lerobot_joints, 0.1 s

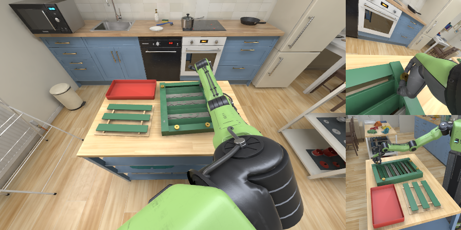R joints 43 42 52 -79 53, 552 -625 52, 0 0 -100, 20 -98 0, 9, tips 18 30 106, 18 65 108, 6 44 72, -10 41 65. Torso joints 686. Base. Head -35 52. Camera 112 -43 585, 51 -35 -79, -57 -82 0
{"j1.pos": 43.3, "j2.pos": 41.5, "j3.pos": 52.1, "j4.pos": -79.5, "j5.pos": 53.3, "grip.pos": 9, "thumb_x.pos": 18.2, "thumb_y.pos": 30.5, "thumb_z.pos": 106.0, "index_x.pos": 17.7, "index_y.pos": 65.0, "index_z.pos": 108.3, "middle_x.pos": 6.3, "middle_y.pos": 44.1, "middle_z.pos": 71.5, "ring_x.pos": -10.0, "ring_y.pos": 40.7, "ring_z.pos": 64.5, "t1.pos": 686.4, "forward.pos": 0.0, "left.pos": 0.0, "turn_left.pos": 0.0, "pan.pos": -34.9, "tilt.pos": 51.9}

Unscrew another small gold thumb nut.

{"j1.pos": 43.2, "j2.pos": 41.5, "j3.pos": 52.1, "j4.pos": -79.5, "j5.pos": 53.3, "grip.pos": 0, "thumb_x.pos": 14.2, "thumb_y.pos": 35.5, "thumb_z.pos": 104.5, "index_x.pos": 20.7, "index_y.pos": 59.0, "index_z.pos": 105.8, "middle_x.pos": 6.3, "middle_y.pos": 44.2, "middle_z.pos": 70.8, "ring_x.pos": -10.0, "ring_y.pos": 40.7, "ring_z.pos": 64.2, "t1.pos": 686.4, "forward.pos": 0.0, "left.pos": 0.0, "turn_left.pos": 0.0, "pan.pos": -34.8, "tilt.pos": 51.9}
